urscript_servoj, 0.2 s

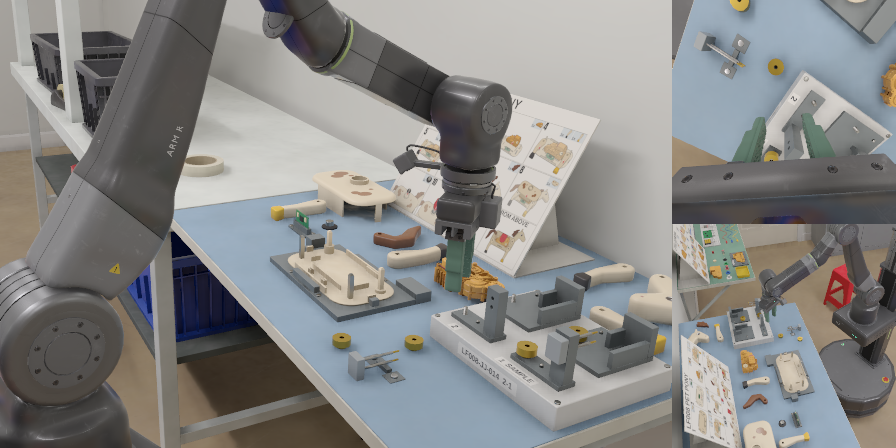R joints 14 36 79 0 64 61, 549 -186 122, 0 -1 -100, 96 28 0, 42. Torso joints 368. Base. Camera -289 -642 545, 73 58 -36, 63 -77 3
servoj([0.2365, 0.6311, 1.3829, -0.0074, 1.1254, 1.0571])
rq_move(158)
set_torso([0.368])
set_base([0.000, 0.000, 0.0000])

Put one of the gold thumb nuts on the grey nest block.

servoj([0.2125, 0.6273, 1.4354, -0.0069, 1.0760, 0.7583])
set_base([0.000, 0.000, -0.0001])
